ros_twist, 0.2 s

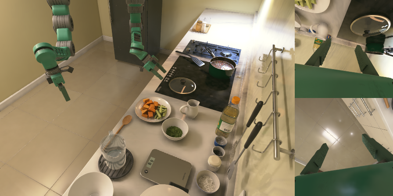R 519 -183 231, 3 10 -99, 87 49 7, 104. L 301 397 164, 31 70 -64, -91 41 0, 71. Base. Camera 1364 188 921, -74 7 -67, 9 100 1

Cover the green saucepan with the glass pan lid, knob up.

right_twist: {linear: {x: 0.000, y: 0.000, z: 0.000}, angular: {x: 0.00, y: 0.00, z: 0.00}}
right_gripper: {position: 0.104}
left_twist: {linear: {x: -0.144, y: 0.171, z: -0.065}, angular: {x: -0.02, y: -0.01, z: 0.39}}
left_gripper: {position: 0.071}
cmd_vel: {linear: {x: 0.000, y: 0.000}, angular: {z: 0.00}}
